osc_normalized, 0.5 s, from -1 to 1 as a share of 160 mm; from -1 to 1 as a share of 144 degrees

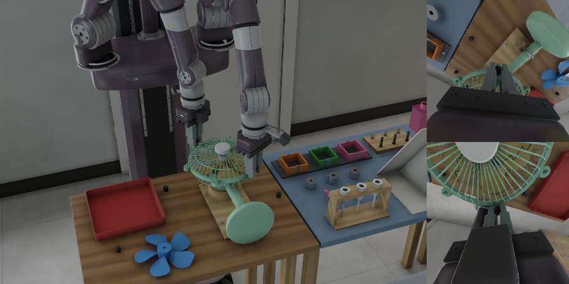R 308 37 892, -1 -1 -100, 50 -87 0, 14. L 500 149 888, -2 0 -100, 51 -86 -1, 14. Base. Camera 1607 -293 1792, -79 24 -56, 30 95 -3

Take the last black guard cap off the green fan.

[-0.073, -0.262, -0.072, 0.002, 0.001, 0.066, 1.00, 0.099, 0.320, -0.092, -0.001, -0.002, -0.010, 1.00, 0.000, 0.000, 0.000]
